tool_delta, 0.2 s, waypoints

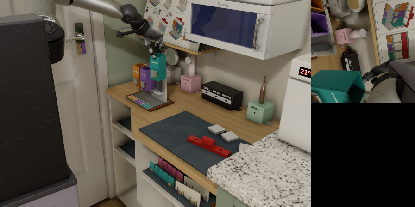R 8 366 1209, 33 90 -28, 62 2 78, 27, tips 13 12 105, 13 65 105, 5 38 53, -8 36 47. Base. Camera 1365, 0 43 90, 100 1 0

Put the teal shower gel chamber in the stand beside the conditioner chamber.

R541536477507500517485t501516498i502485498m500500500r500500501 B500500500
